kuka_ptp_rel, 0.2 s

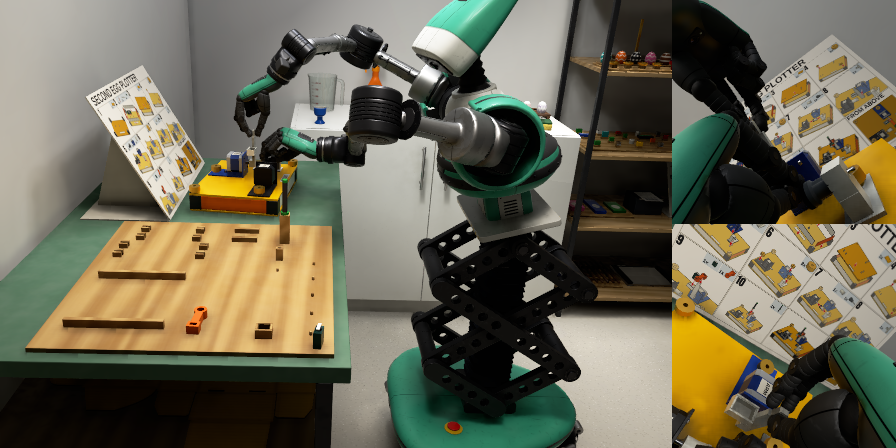R joints 132 19 -98 87 -100 83 -106, 603 -4 1005, -1 -2 -100, 99 -13 0, 4, tips 14 39 124, 23 56 125, 6 60 126, -10 43 56, -22 42 51. L joints 125 26 -121 124 2 -85 118, 578 -10 935, 78 -11 -62, -62 8 -78, 0, tips 17 -42 124, 24 -49 125, 6 -43 121, -10 -42 59, -22 -41 53. Torso joints 141. Base. Camera 447 1470 1378, -3 -92 -38, -100 2 3

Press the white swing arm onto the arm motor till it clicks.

R: PTP_REL {A1 0.10, A2 -0.01, A3 0.09, A4 -0.22, A5 0.12, A6 0.11, A7 -0.26}
R: GRIP(15.8)
R: SET_thumb({thumb_x 0.8, thumb_y -10.1, thumb_z 0.5})
R: SET_index({index_x 0.0, index_y 7.4, index_z 0.1})
R: SET_middle({middle_x 0.1, middle_y 6.4, middle_z 0.3})
R: SET_ring({ring_x 0.1, ring_y 0.5, ring_z 2.6})
R: SET_little({little_x -0.4, little_y -1.0, little_z 3.0})
L: PTP_REL {A1 0.43, A2 0.61, A3 0.49, A4 0.90, A5 0.48, A6 -0.21, A7 -0.51}
L: SET_thumb({thumb_x -0.2, thumb_y 0.2, thumb_z 1.1})
